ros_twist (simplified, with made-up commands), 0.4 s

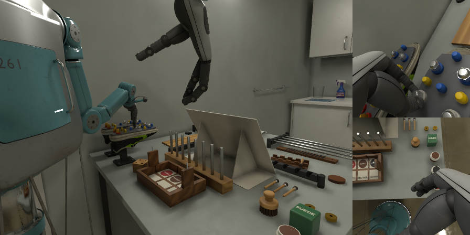R 412 -6 423, -72 23 -65, 69 19 -70, 96, tips 15 -12 123, 21 106 124, 4 106 125. L 106 645 185, -1 0 -100, 27 -96 0, 3, tips 15 -34 124, 16 -59 125, 7 -43 65. Base. Camera 482 -394 416, -13 97 -18, 99 13 -4

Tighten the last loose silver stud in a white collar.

right_twist: {linear: {x: 0.000, y: 0.000, z: 0.000}, angular: {x: 0.00, y: 0.00, z: 0.00}}
right_gripper: {position: 0.096}
right_thumb: {thumb_x: 0.000, thumb_y: 0.000, thumb_z: 0.000}
right_index: {index_x: 0.000, index_y: 0.000, index_z: 0.000}
right_middle: {middle_x: 0.000, middle_y: 0.000, middle_z: 0.000}
left_twist: {linear: {x: 0.001, y: 0.002, z: 0.000}, angular: {x: -0.01, y: 0.00, z: -2.15}}
left_gripper: {position: 0.000}
left_thumb: {thumb_x: 0.000, thumb_y: 0.000, thumb_z: 0.000}
left_index: {index_x: 0.000, index_y: 0.000, index_z: 0.000}
left_middle: {middle_x: 0.000, middle_y: -0.003, middle_z: -0.004}
cmd_vel: {linear: {x: 0.000, y: 0.000}, angular: {z: 0.000}}
